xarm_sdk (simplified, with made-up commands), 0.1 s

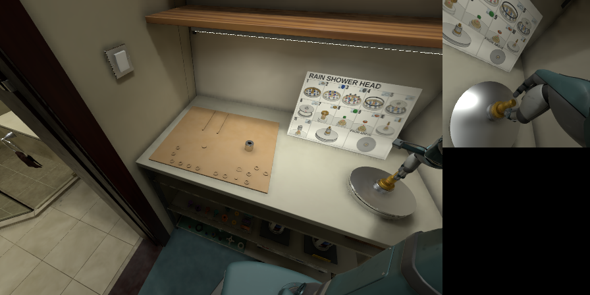R 481 -291 126, 0 0 -100, 81 -59 0, 19, tips 15 23 124, 15 71 126, 7 43 73. Base. Camera 18 192 581, 68 17 -72, 24 -97 0
arm.set_servo_cartesian([480.8, -290.6, 126.0, -179.8, 0.1, 53.8])
arm.set_gripper_position(166)
arm.move_thumb(15.0, 23.4, 124.2)
arm.move_index(15.3, 70.8, 125.7)
arm.move_middle(6.7, 43.4, 72.9)
base.move(0.0, 0.0, 0.0)

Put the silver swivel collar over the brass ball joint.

arm.set_servo_cartesian([480.1, -291.4, 139.6, -179.8, 0.0, 53.8])
arm.set_gripper_position(168)
arm.move_thumb(15.3, 23.5, 124.2)
arm.move_index(15.2, 71.5, 125.7)
arm.move_middle(5.7, 43.5, 74.1)
